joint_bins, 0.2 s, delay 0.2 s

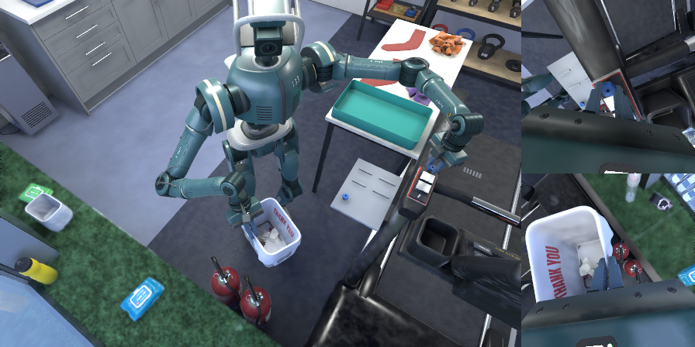R joints 21 48 -16 130 -136 99 35, 437 -271 1024, 47 4 -88, 8 -100 0, 5. L joints 101 48 -90 69 -86 100 101, 549 355 1138, -1 0 -100, 98 -18 -1, 22. Torso joints 476. Base. Camera 807 -414 1990, -50 24 -83, 46 89 -2

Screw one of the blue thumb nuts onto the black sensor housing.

128 128 128 128 128 128 128 10 126 129 131 129 127 129 40 0 128 128 128 128
